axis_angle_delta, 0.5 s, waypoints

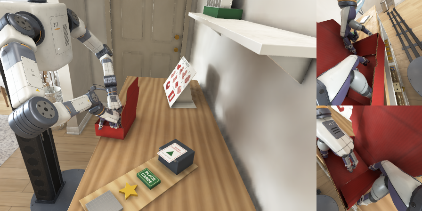R 350 -68 879, -10 19 -98, 94 35 -3, 96, tips 17 -10 123, 23 102 126, 4 107 125, -10 40 66, -21 39 60. L 327 64 849, 0 0 -100, -38 92 0, 96, tips 15 9 123, 24 -105 124, 6 -102 126, -10 -40 66, -21 -39 60. Camera 574 -954 1485, 2 89 -46, 100 1 6

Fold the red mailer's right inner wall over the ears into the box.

right position: -0.2 0.0 -0.1; rotation: -0.10 0.40 -0.91 0.4; thumb: 0.0 0.2 0.0; index: 0.1 0.5 -0.2; middle: 0.1 -0.2 0.0; ring: 0.0 0.0 0.0; little: 0.0 0.0 0.0
left position: -3.3 -2.7 0.3; rotation: -0.01 0.00 -1.00 19.9; gripper: 9.6; thumb: 0.0 0.4 -0.1; index: 0.0 -0.1 0.0; middle: 0.0 -0.4 -0.1; ring: 0.0 0.0 0.0; little: 0.0 0.0 -0.1
